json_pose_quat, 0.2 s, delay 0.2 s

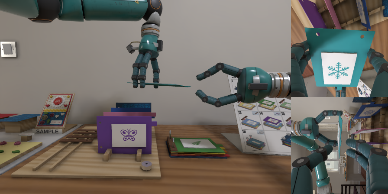R 592 157 214, -21 98 0, 6 2 -100, 26, tips 0 -22 146, 12 21 146, -12 21 146. L 559 317 221, -3 2 -100, 99 15 -3, 109, tips 0 63 146, 12 -62 147, -12 -63 147. Base. Head 36 4. Camera 172 53 213, 81 58 -8, 58 -81 0
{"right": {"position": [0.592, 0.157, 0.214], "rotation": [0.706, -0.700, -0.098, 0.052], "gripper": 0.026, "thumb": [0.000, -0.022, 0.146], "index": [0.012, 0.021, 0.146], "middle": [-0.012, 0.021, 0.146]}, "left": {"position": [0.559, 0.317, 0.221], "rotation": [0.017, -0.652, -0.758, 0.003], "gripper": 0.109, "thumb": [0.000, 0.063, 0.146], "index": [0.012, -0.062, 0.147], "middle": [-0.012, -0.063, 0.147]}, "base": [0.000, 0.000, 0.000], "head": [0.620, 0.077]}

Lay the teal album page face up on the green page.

{"right": {"position": [0.600, 0.123, 0.215], "rotation": [0.707, -0.678, -0.197, -0.046], "middle": [-0.012, 0.022, 0.147]}, "left": {"position": [0.598, 0.316, 0.217], "rotation": [0.009, -0.592, -0.806, 0.005], "gripper": 0.094, "thumb": [0.000, 0.031, 0.147], "index": [0.012, -0.038, 0.149], "middle": [-0.012, -0.039, 0.150]}}
